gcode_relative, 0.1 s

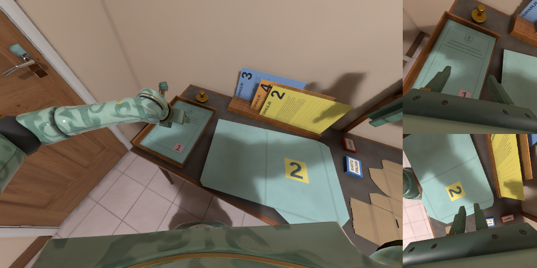R 379 -506 292, 14 23 -96, 86 -50 1, 19. L 533 75 158, 54 -21 -82, -34 -94 1, 81. Base. Head -3 54. Camera 151 -4 573, 58 -3 -81, -5 -100 0

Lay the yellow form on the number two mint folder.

T1 G91 G1 X2.1 Y-7.2 Z-5.1 A0.8 B-0.4 C-0.3 S18.9
